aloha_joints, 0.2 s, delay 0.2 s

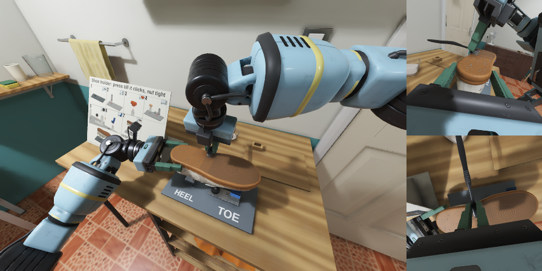R joints 141 19 -98 102 -86 89 109, 508 -55 178, 24 -10 -97, -46 -89 -3, 12. L joints 70 22 -31 86 -59 76 -69, 516 33 140, -22 -98 -1, -98 22 -1, 76. Torso joints 355. Base. Camera 217 -7 466, 77 -7 -64, -8 -100 0
[1.223, 0.380, -0.535, 1.501, -1.029, 1.319, -1.211, 0.69, 2.460, 0.335, -1.705, 1.774, -1.503, 1.549, 1.897, 0.11, 0.355, 0.000, 0.000, 0.000]

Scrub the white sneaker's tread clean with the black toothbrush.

[1.223, 0.379, -0.534, 1.501, -1.029, 1.320, -1.217, 0.60, 2.463, 0.328, -1.701, 1.809, -1.502, 1.551, 1.940, 0.00, 0.355, 0.000, 0.000, 0.000]
